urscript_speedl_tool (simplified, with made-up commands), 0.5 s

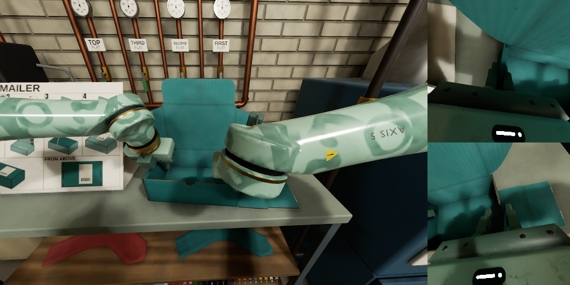R 60 235 288, 6 69 72, 100 0 -8, 30. L -155 270 355, 3 88 47, 100 1 -8, 9. Base. Head 5 28. Camera 1155, 0 47 88, 100 0 0

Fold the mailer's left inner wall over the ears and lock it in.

right: speedl(in_tool([0.038, 0.202, 0.010, -0.01, -0.33, 0.00]), a=5)
right: rq_move(254)
left: speedl(in_tool([0.000, 0.001, 0.001, 0.00, 0.00, 0.00]), a=5)
left: rq_move(255)
set_base([0.000, 0.000, 0.000])
set_head([0.00, 0.00])
